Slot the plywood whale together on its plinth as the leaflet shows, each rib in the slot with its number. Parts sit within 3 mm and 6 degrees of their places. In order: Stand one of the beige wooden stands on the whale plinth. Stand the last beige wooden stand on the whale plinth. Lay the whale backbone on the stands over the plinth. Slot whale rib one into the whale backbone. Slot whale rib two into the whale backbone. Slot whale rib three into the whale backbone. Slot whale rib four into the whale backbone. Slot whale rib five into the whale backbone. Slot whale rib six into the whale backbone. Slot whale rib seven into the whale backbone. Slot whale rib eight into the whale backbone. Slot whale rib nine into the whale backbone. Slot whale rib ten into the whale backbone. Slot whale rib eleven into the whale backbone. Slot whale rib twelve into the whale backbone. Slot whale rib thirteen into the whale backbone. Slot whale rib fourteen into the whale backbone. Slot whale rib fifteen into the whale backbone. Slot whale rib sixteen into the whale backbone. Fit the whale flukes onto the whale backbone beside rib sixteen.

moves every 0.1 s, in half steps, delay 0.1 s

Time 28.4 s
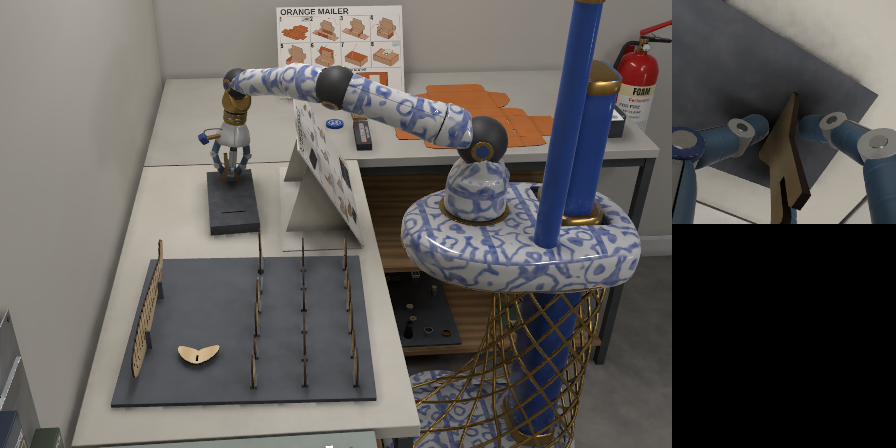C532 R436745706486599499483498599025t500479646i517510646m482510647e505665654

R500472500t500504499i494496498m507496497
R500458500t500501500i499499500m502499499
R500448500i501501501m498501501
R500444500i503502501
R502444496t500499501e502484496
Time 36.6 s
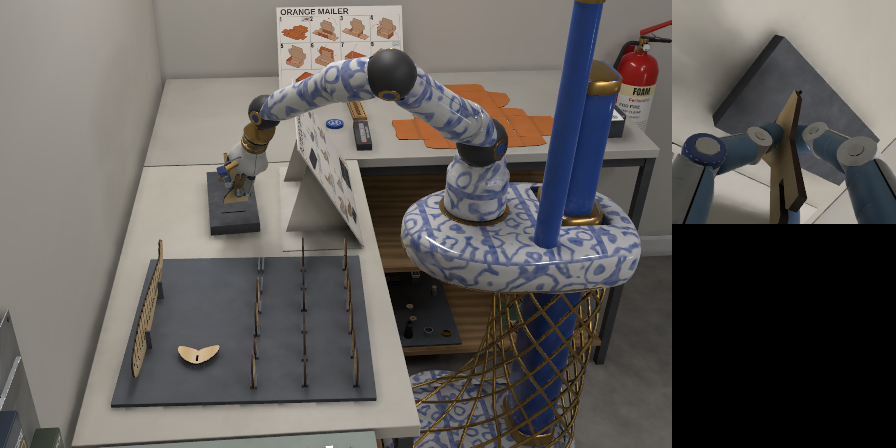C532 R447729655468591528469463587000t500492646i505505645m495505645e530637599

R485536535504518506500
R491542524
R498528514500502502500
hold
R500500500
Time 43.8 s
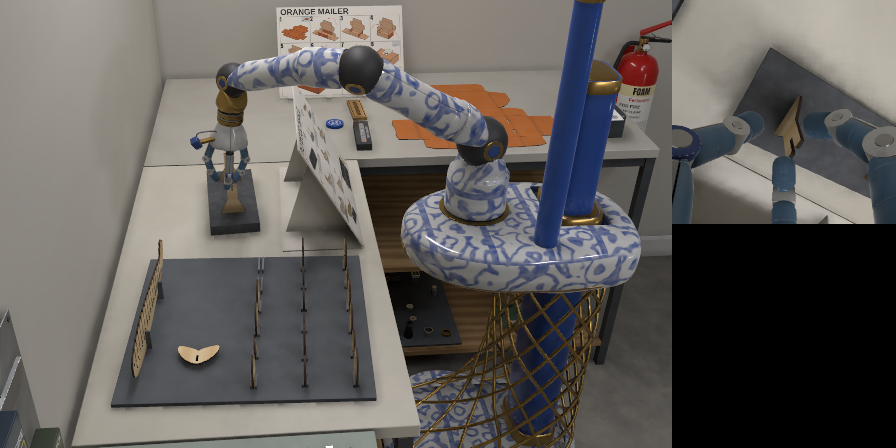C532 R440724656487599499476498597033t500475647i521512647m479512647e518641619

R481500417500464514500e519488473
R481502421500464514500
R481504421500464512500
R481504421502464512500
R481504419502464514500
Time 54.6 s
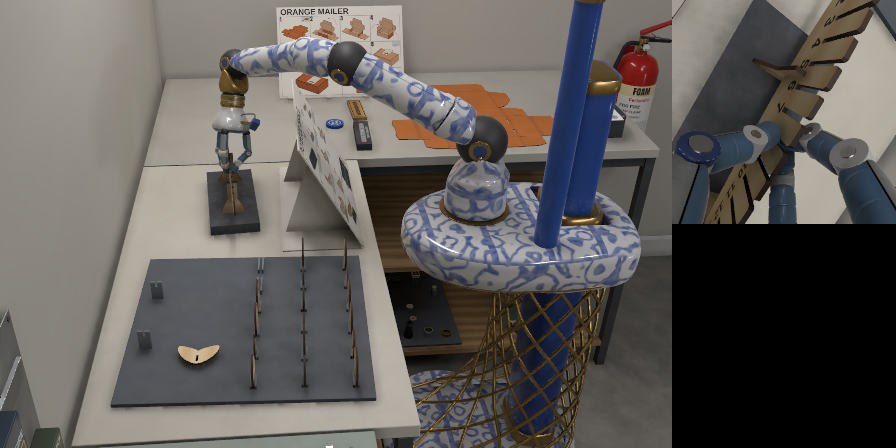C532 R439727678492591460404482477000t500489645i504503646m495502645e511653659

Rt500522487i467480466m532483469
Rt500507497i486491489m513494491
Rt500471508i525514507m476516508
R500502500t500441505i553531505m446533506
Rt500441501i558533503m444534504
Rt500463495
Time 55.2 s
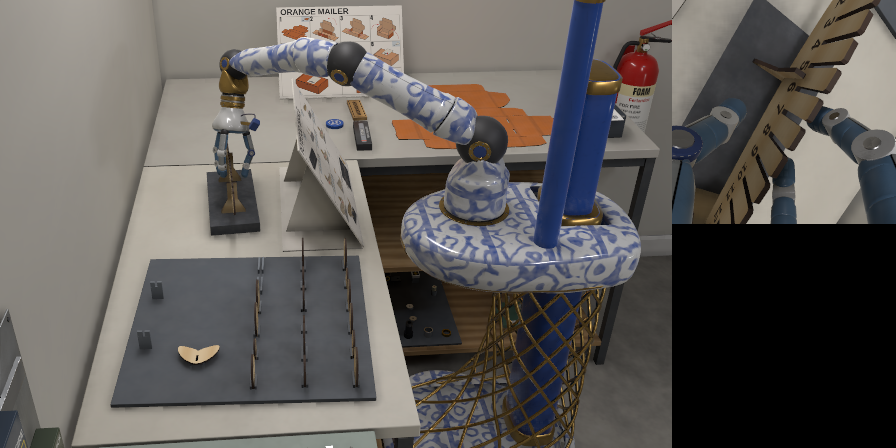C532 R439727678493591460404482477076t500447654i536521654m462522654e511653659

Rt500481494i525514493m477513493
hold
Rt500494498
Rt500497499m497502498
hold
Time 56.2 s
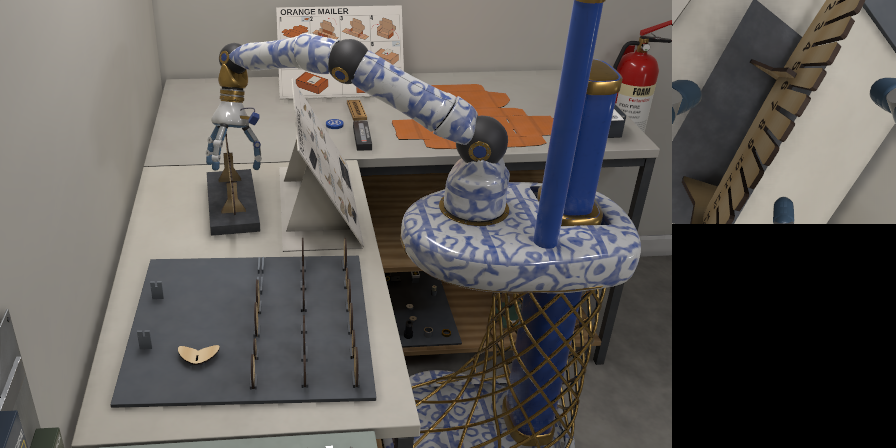C532 R439723677492591460404482477127t500430647i563536647m437536647e512652659

R509450464t500505500i491495500m510495500
R516464437502502498500t500505500i490494500m511494500e518448443
R521486415508504496500t500506500i490494500m511494500
R528502401510504496500t500507500i490494500m510494500
R532508397512504496500t500508500i490494500m511494498
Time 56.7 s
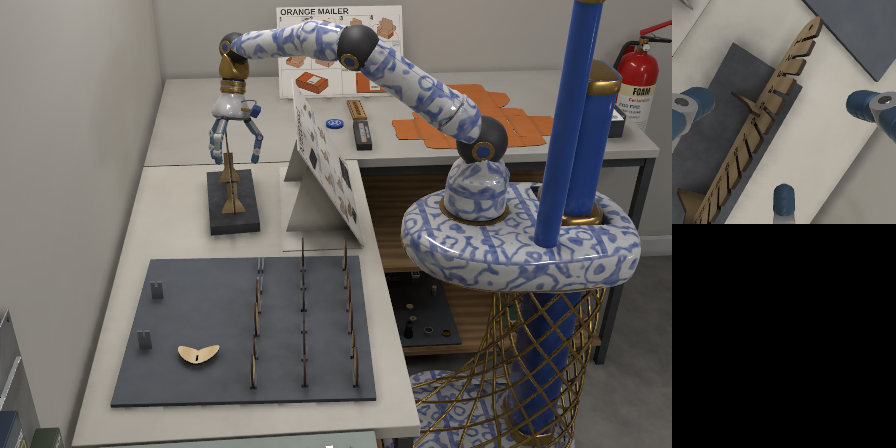C532 R443713663493593464404484479095t500440646i547527647m454527646e516640649

R536510399512506496500t500508500i490494496m510494494
R536510399512506496500t500508500i490494492m510494491
R540510401512506494500t500508500i489494488m511493488
R541510405512506494500t500511496i490494490m510494492
R543508405512506496500t500512492i490495494m510495496e542478435
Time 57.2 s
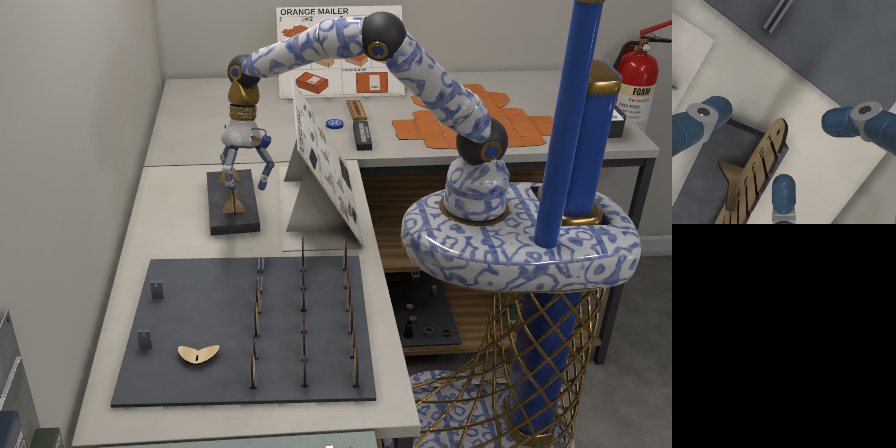C532 R452716638494596474402489483064t500452646i532518639m470517637e528627629

R545506404512506496500t500511489i491495497m509495499
R547506404512506496500t500512490i494497499m505497499
R549506408512506494500t500510494i495497499m505497499
R553506408512506494500t500507498i496498500
R555506408512506496500t500505499i497498500m502499500
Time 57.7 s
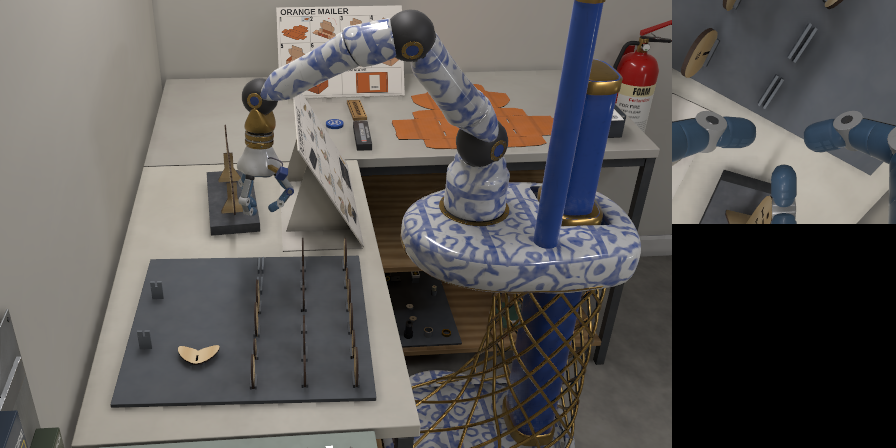C532 R465718610496599487401495488032t500472633i519511633m482511632e540621613

R557506412512506496500t500504500
R559508412512506494500t500505500
R557510416512506496500t500503499i498499499m502499499e538504453
R553512426508504496500t500501500i500499500m500499500e536506457
R548516436504502498500t500501499i498499499m502499499e527506467
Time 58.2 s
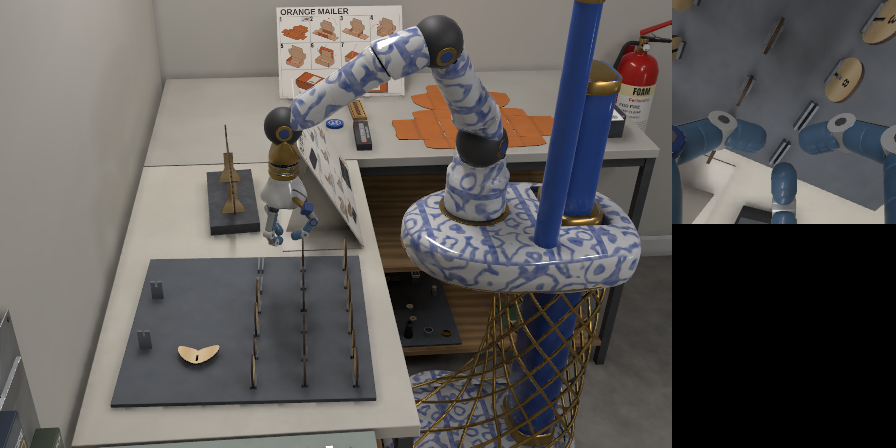C532 R481721586499600498400499494024t500478632i517510632m483510632e552620601

R538522453502500498500t500502500i501500500m499500500
R525522471
R512512486
hold
R500500500
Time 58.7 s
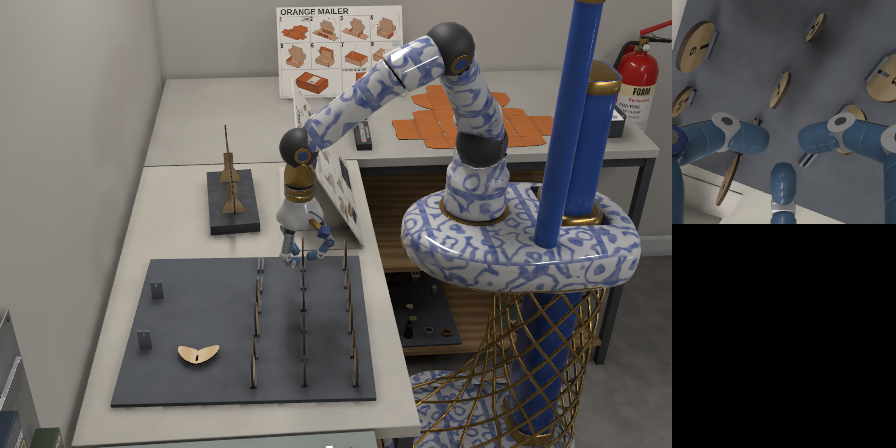C532 R488725577500600500400500494023t500480632i517509632m483509632e556621595

hold
R498508500
R500530500502500498500
R500550498
R500558498
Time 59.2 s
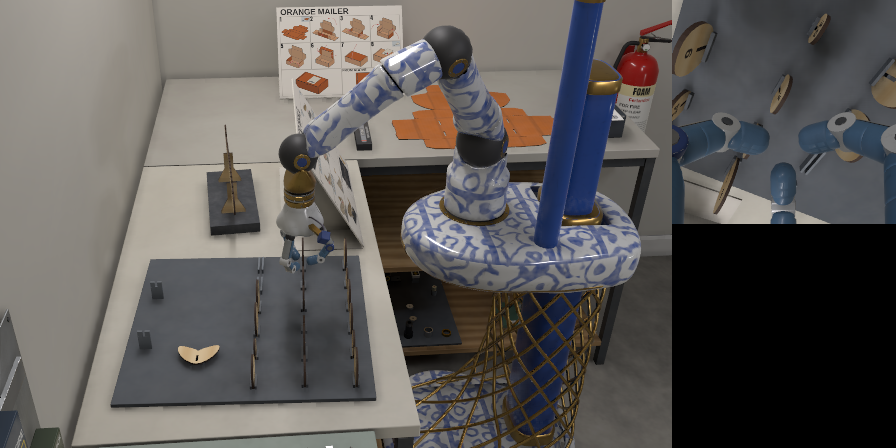C532 R488730577501600501400501494024t500480632i517510632m483509632e555623594

R502558500t500504500i496498500m504498500
R502556502
R502548500t500504500i496498500m504498500
R502534500t500504500i496498500m504498500
R502518500i496498500m504498500
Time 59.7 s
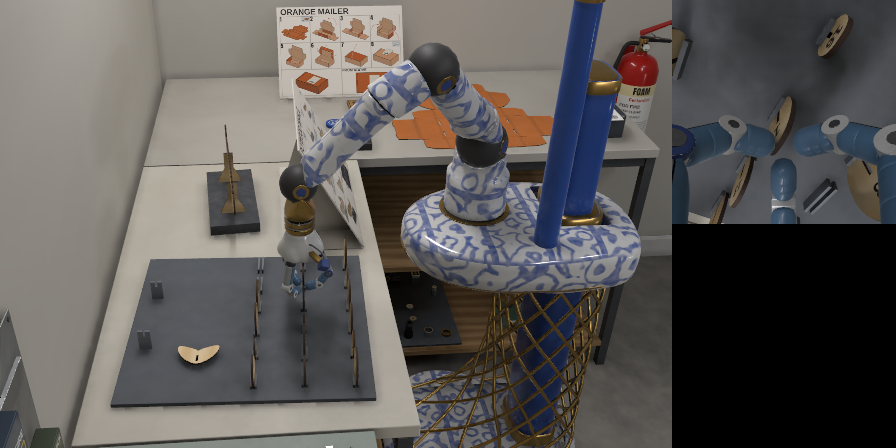C532 R488744576501600501400501494015t500485632i514508632m486507632e549629590

Rt500504500i496498500m504498500
Rt500504500i496498500m504498500
Rt500499500i496498500m504498500
Ri496497500m499500500
Ri495497500
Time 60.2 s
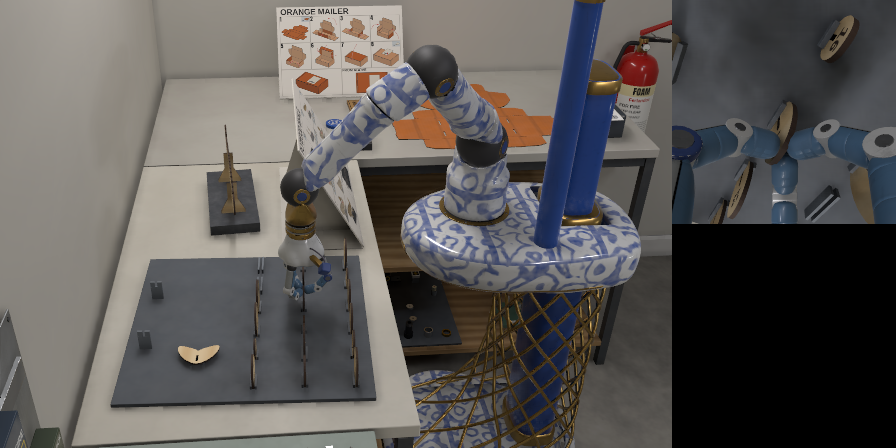C532 R489746576501600501400501494006t500487633i508505633m492505633e549630589

Rt500502499i498498498m503498498
R500496500t500511493i489493489m514492489
R500486500t500518487i481488478m523487479
R502472502t500520484i477486473m524486474
R502456502t500519485m523486475
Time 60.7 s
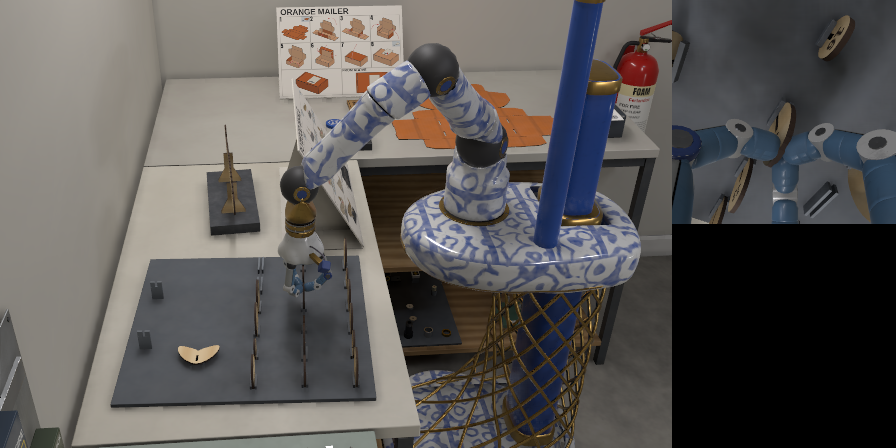C532 R489744576501600501400501494001t500489631i505504631m494505631e549629590

R500448500
R500446500500500498500t500519484m523485474
R500454500
R500474500
hold
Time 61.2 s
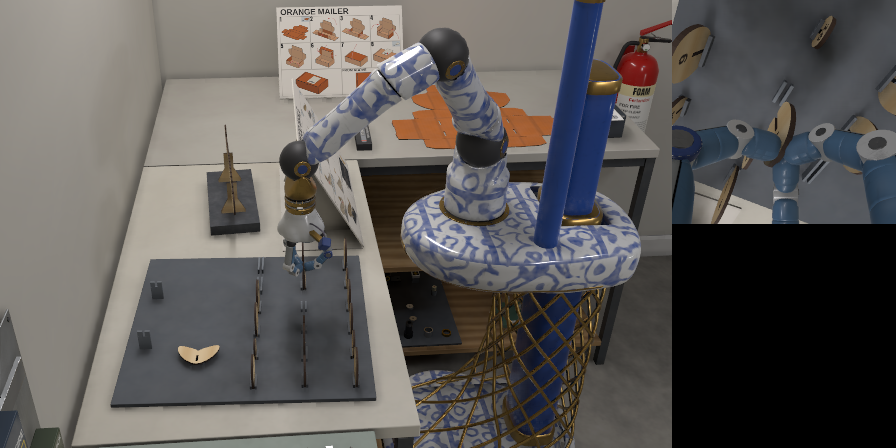C532 R489731577501600500400501494001t500489632i505505632m494505631e554624594

hold
hold
R490474514500504500500e506494504
R481452529500510500500
R475450541500522500500
R468460549502532502500
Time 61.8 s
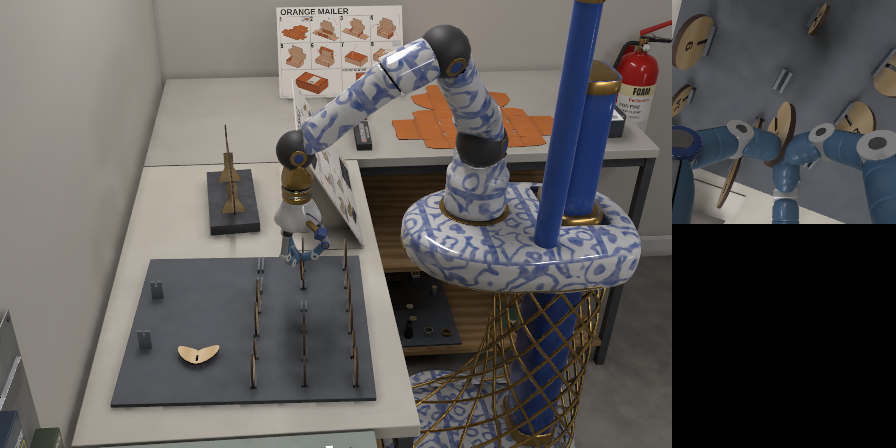C532 R487727579501600501400501496001t500489632i505505632m494505631e555622596

R464468553502538502500
R466474553502538502500
R466478553502538502500
R466480553500538502500
R466480551500538500500
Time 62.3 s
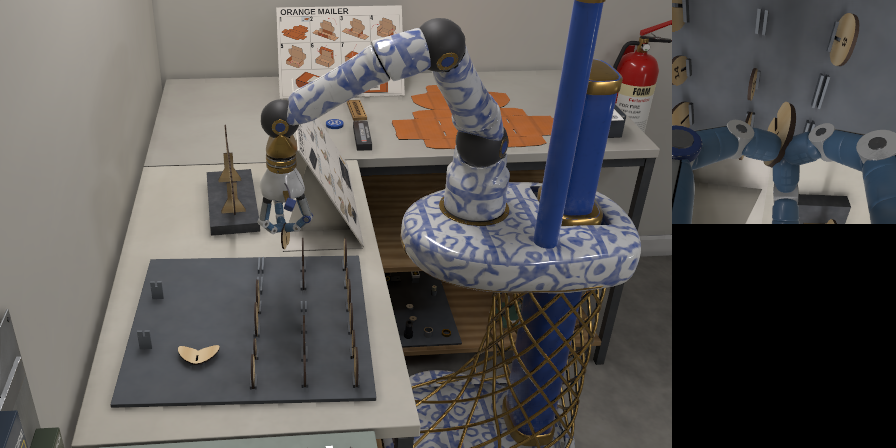C532 R478717594500600501405500531001t500489632i505505632m494505631e552621599

R466480553502538502500
R466482555502538502500
R466482553502536502500
R464482553502538502500e474516501
R466486553500538502500e472518501
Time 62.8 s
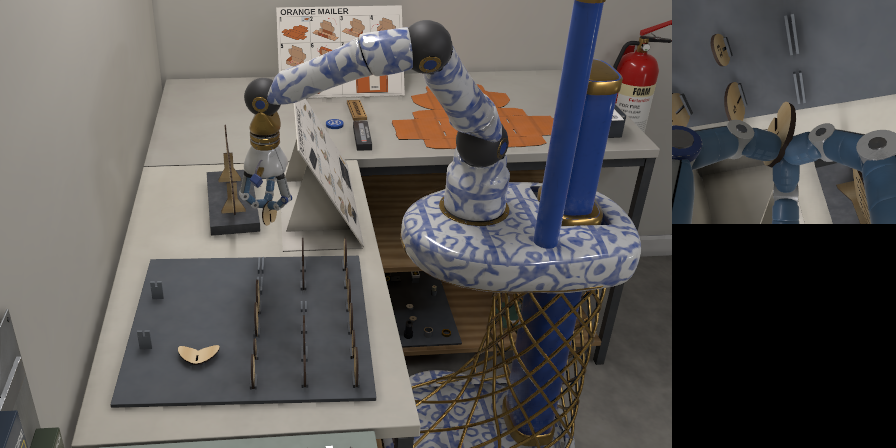C532 R469712608500600502422498563001t500489632i505505632m494505631e546623602

R466486553500536502500
R466486557502538502500
R466486555502538502500
R464488553502538502500
R464490555500538504500
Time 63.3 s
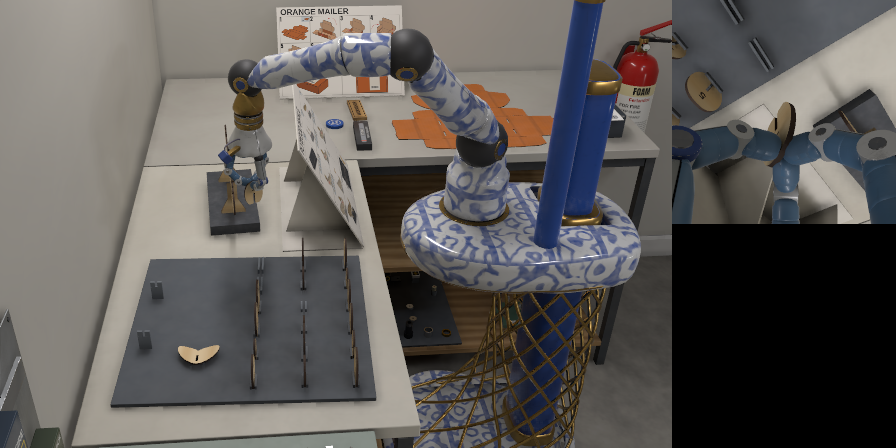C532 R459708623500600503449497586001t500489632i505505632m494505631e538628603

R464492557500538504500
R462496563502534502500
R458502563502526502500
R466516553500514502500
R479528535
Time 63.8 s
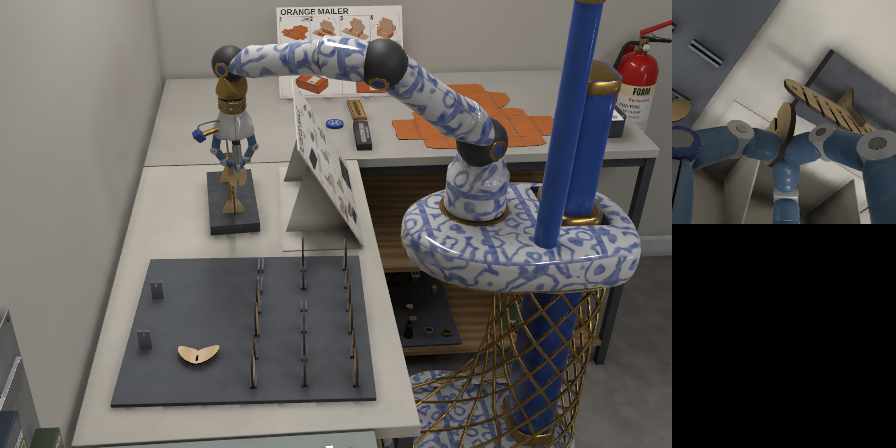C532 R449707639500600504480496598001t500489632i505505632m494505631e526635610

R489520518
hold
R500500500
hold
R500502500500502500500
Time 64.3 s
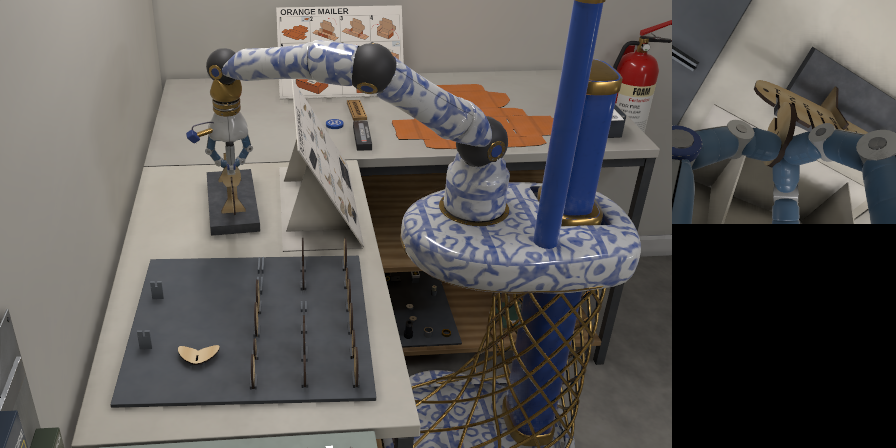C532 R446710644499600504481496598001t500489632i505505632m494505631e523638613

R502512500500502498500
R504522500
R502524500
R502522500
R500526500
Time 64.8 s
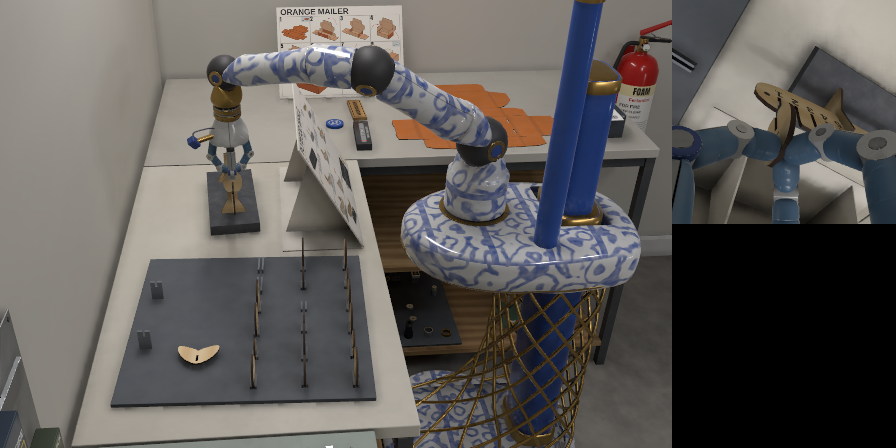C532 R446714644500600504482496598001t500489632i505505632m494505631e522639612

R500532498t500515488i482488481m518488481e492516490
R500536498t500505497i493495495m507495495
R500536500t500499500i500500501m500500501
R500524502i501501500m499501500
R500514504t500498499i501501499m498501499
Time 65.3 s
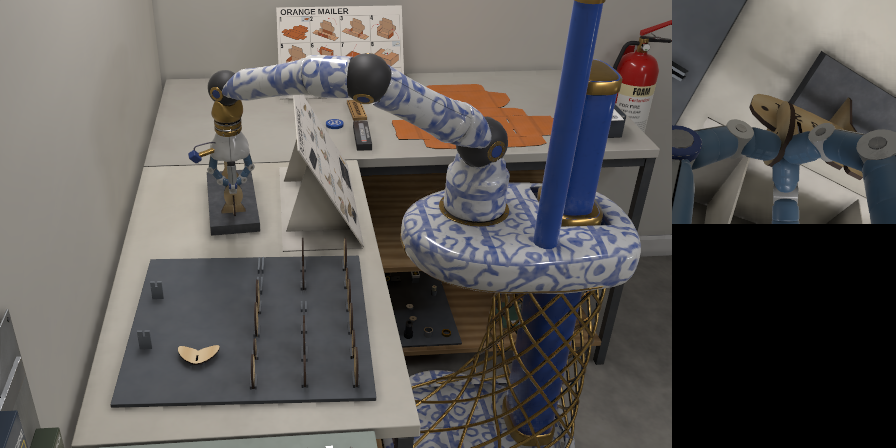C532 R446723644500600504482496598002t500488632i506505633m494505632e520642610

Rt500498500i502501499m498501499
Rt500495500i505503500m495503500
R500500502i506503501m495502501
Rt500498501i506502501
Rt500501500i506502501
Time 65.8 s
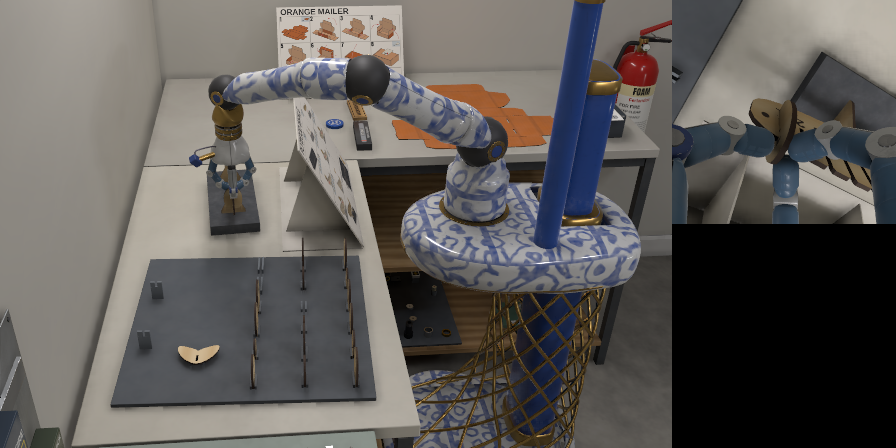C532 R446725644500600504482496598012t500483632i510507631m489508632e520643611

Ri504501501m498500500
Rt500501500i501500500
hold
R500494500
R500482500i499500500
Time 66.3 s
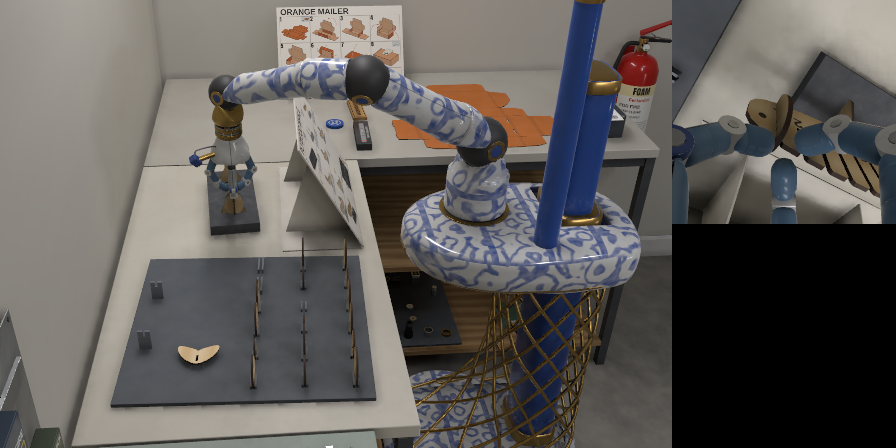C532 R446725644500600504482496598016t500484632i515508632m486508632e520643611

R508472490t500496500i503502500m497502500
R523468465500496498500
R536476441500488498500
R545496430500474500500
R551510426500466498500
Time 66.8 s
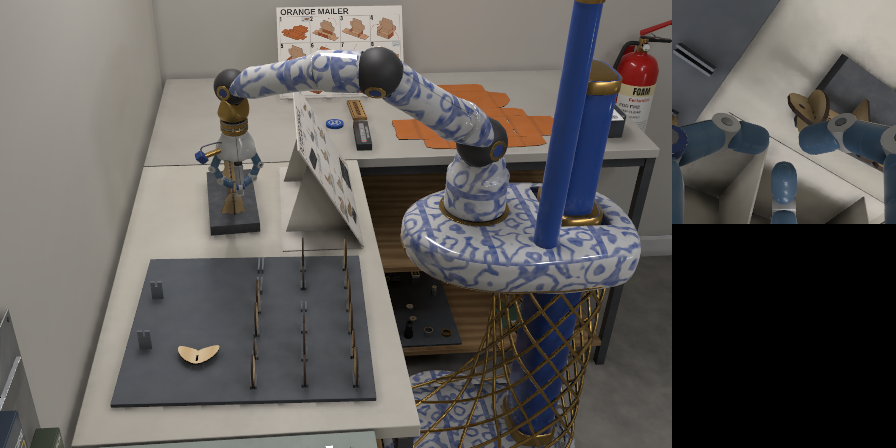C532 R452719635500600504475496597023t500480632i517510632m484510632e525638607

R551516430500464498500
R549518430498462498500e545478472
R550516432498462498500e543480474
R550514432500462498500
R550516434500462498500
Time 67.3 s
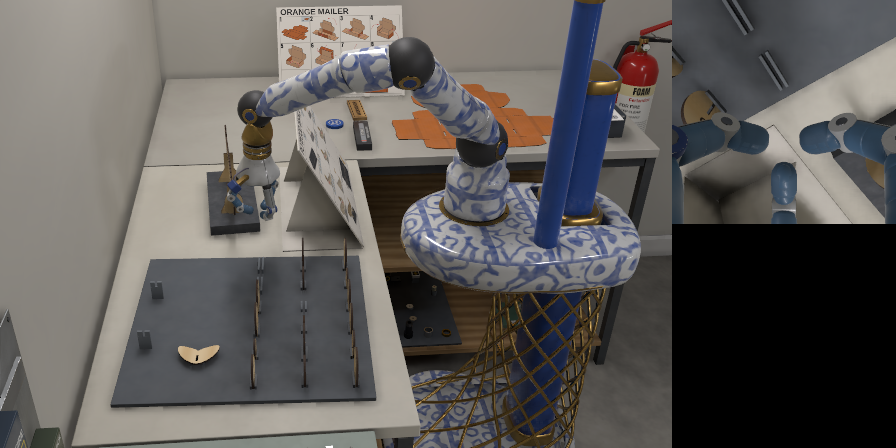C532 R465723616499600503443497582024t500480632i517510633m483510632e539630599

R552514432498462498500
R552514432498462498500
R554512434500462498500
R554510434500462498500
R554508434498462498500
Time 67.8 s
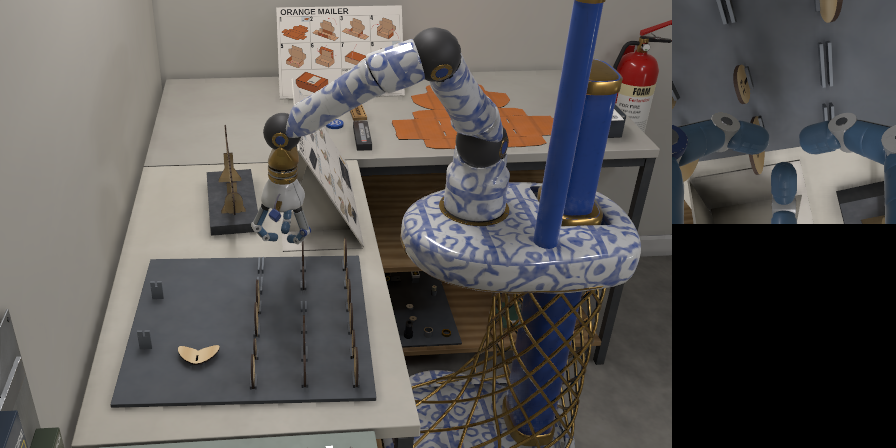C532 R480727597499600503418497557024t500480632i517510633m483510632e550624596

R556508434498462498500
R556508436498462498500
R556508436498462498500
R558506436498462498500e532494491
R558506436500462498500
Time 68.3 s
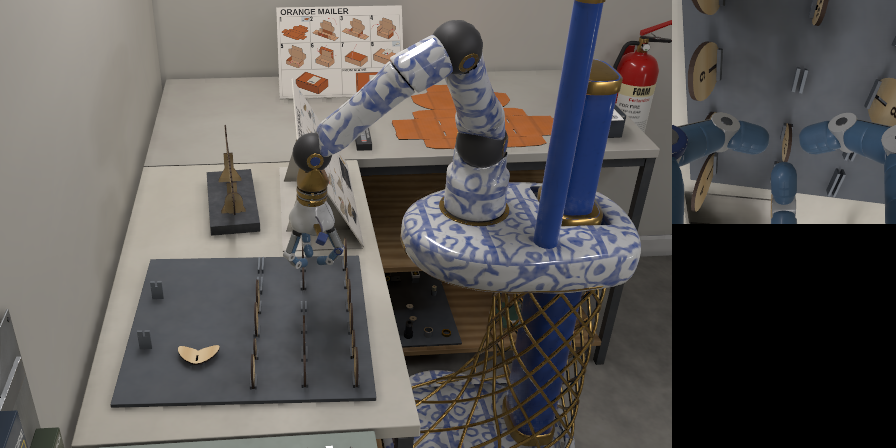C532 R495730579499600501403499523024t500480632i517510633m483510632e560620595

R558508436500464498500
R558508438498470498500
R554512442498478498500
R546520452498488500500
R529522469500496500500
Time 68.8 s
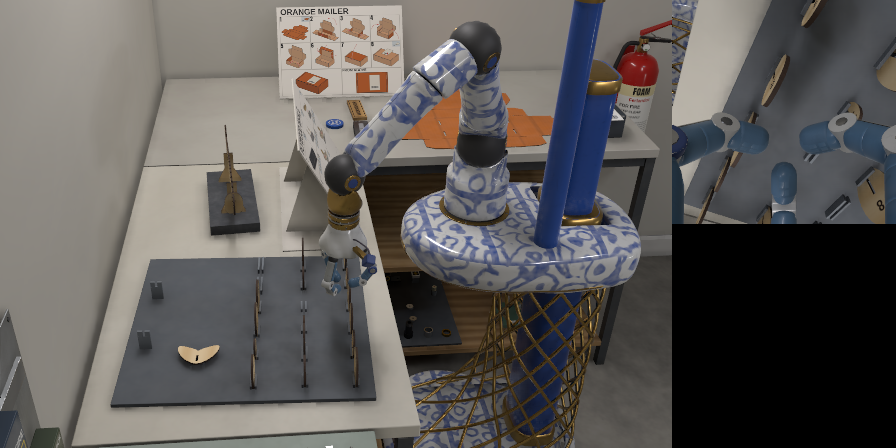C532 R509732564500600500400500496024t500480632i517510633m483510632e567620592

R512514486
hold
hold
hold
hold
R500512500498500498500
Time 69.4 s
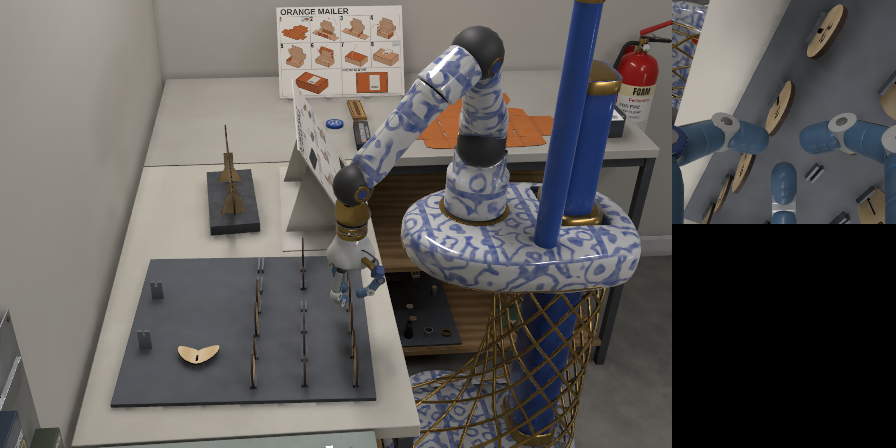C532 R513735559500600500400500495024t500480632i517510633m483510632e569621590

R498526500t500503500i498499500m502499500
R498532500500500498500t500505500i496497500m504498500
R502530500t500505500
R504524502t500504500i496497500m504498500
R502516502t500504500i496498500m504498500
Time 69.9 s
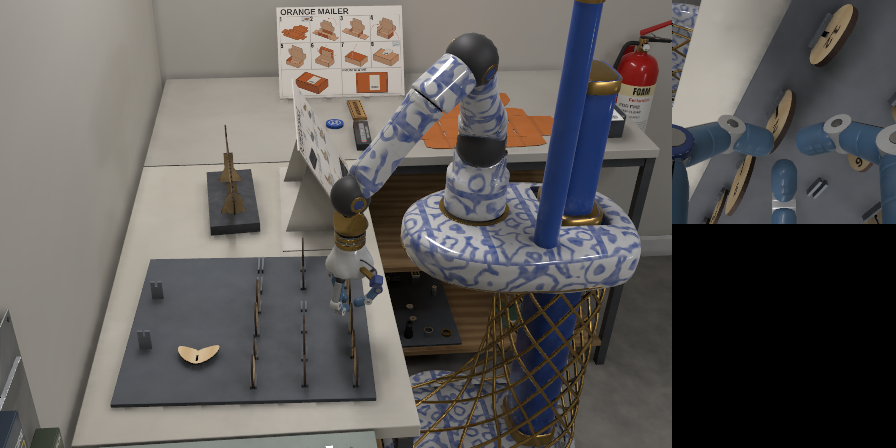C532 R513741559501600500400501495018t500484632i515509633m486508632e566624587

R500508500t500504500i495498500m504497500
Rt500504500i495498500m504497500
Rt500499500i495497500m504497500
Rt500503497i496497496m505497496
Rt500512491i487491487m514492487
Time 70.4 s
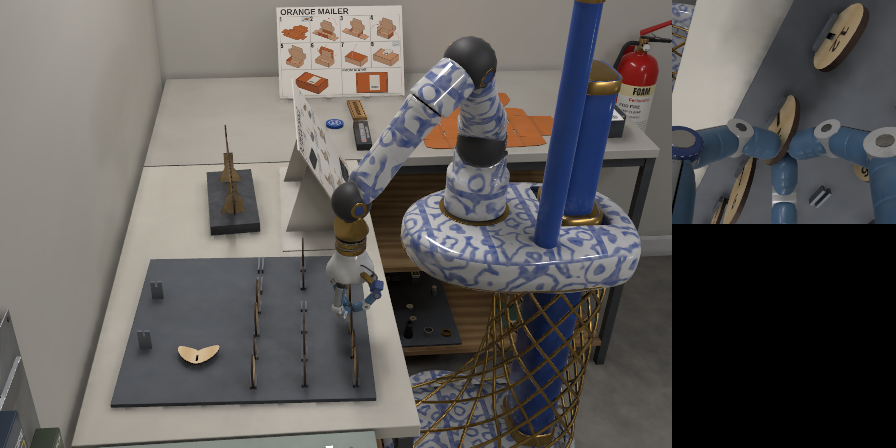C532 R513744559501600500400501495006t500488633i509506633m491506633e565625586

Rt500519485i480487478m520488478
R502498500t500520484i478486475m522486476
R502488500i478485476m521485476
R500476502
R500462502
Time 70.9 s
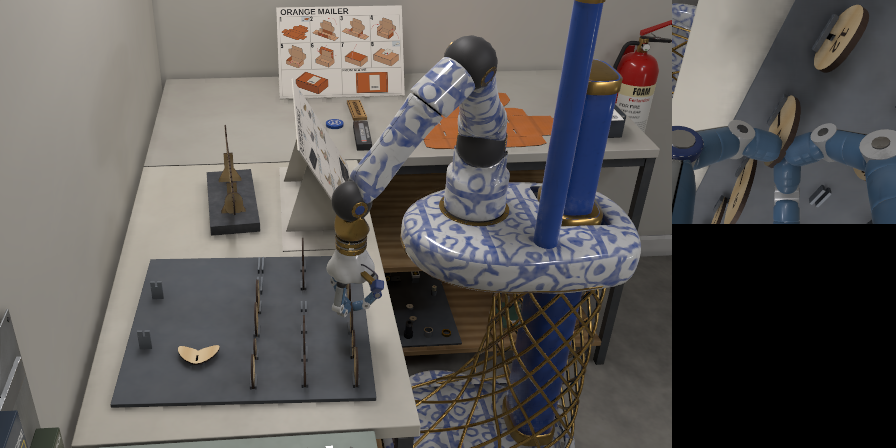C532 R513743559501600500400501495001t500490631i506506631m495506631e566624587

R500450500t500520484
R500444500
R500448500
R500468500
Re508500496
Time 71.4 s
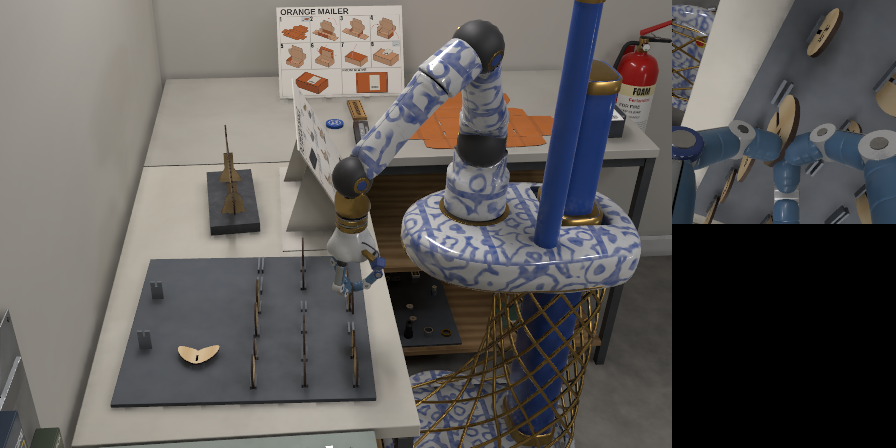C532 R513731559501600500400501495001t500490632i505505631m495505631e569619593

hold
hold
R485484515500502500500
R471468535500506500500
R456468552500516500500
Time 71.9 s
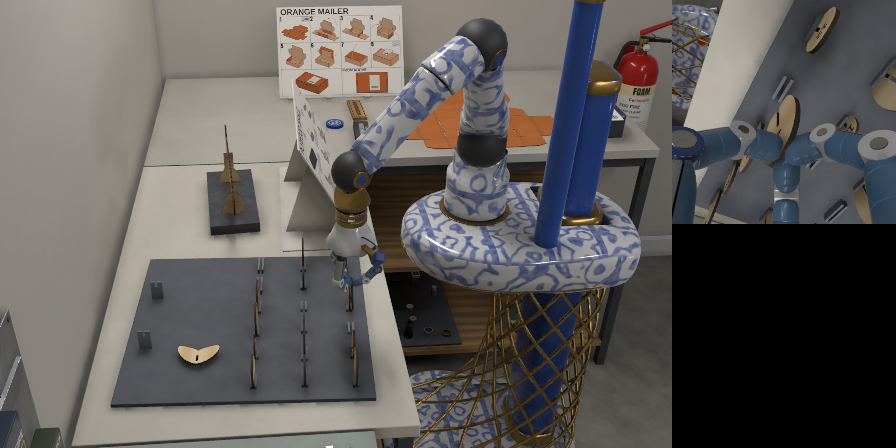C532 R513728560501600500400501495000t500490632i505505631m494505631e570618593

R448476564502526500500
R444484566502532500500
R444488566502534502500
R444488566502536502500
R446488564502536502500
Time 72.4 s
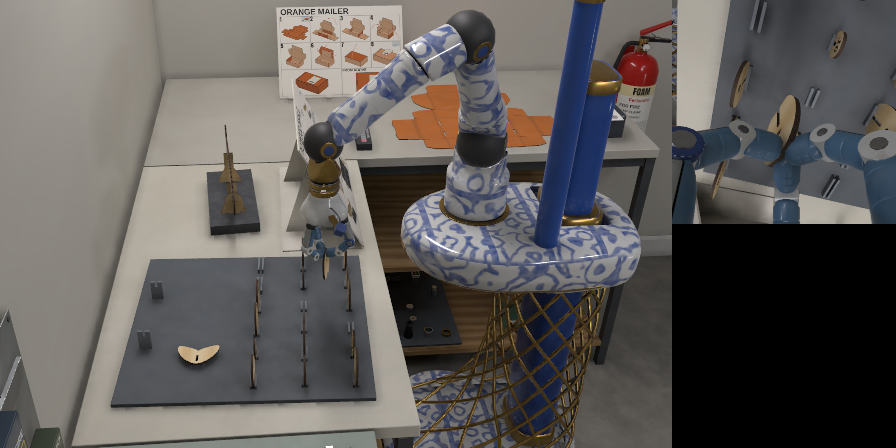C532 R499721577501600500402501519001t500490632i505505631m495505631e565617598

R448488564502536502500
R446488566502536502500
R446486566500536502500i479485475e470512499
R448486566500536502500
R450486564502536500500
